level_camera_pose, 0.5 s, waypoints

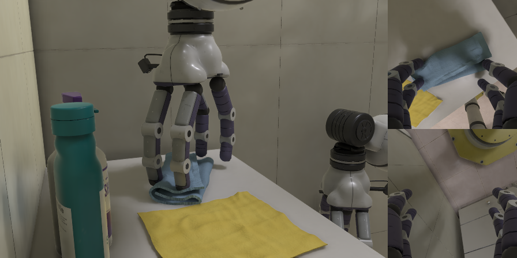R 377 549 928, 0 100 0, -16 0 -99, 202, tips 29 -117 235, 29 116 235, -29 116 235, -29 -116 235. L -5 224 722, 0 100 0, 47 0 88, 152, tips 30 89 236, 29 -88 238, -29 -94 237, -29 86 237. Camera 1063, 0 22 98, 100 2 0
R594637482500600500484500401202t500500500i500500500m500500500r500500500 L499556431500600500547500588152t500500500i500500500m500500500r500500500

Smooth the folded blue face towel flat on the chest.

L501536431501600502547498588180t500513498i500486497m500491497r500517497
